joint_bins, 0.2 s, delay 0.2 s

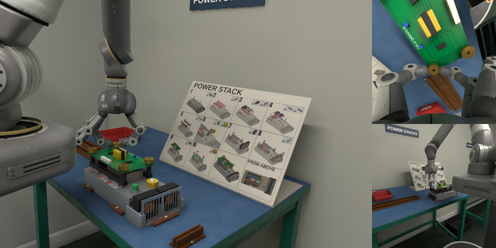R joints 49 23 62 139 -47 41 -101, 403 46 103, 0 0 -100, -67 74 0, 23, tips 0 -25 157, 30 121 161, 0 21 160, -30 124 157. Torso joints 747. Base. Camera -232 -564 391, 84 49 -24, 52 -85 6

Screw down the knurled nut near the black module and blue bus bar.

118 121 116 129 141 122 177 9 128 128 128 128 124 131 128 127 128 128 122 132 128 128 128 128
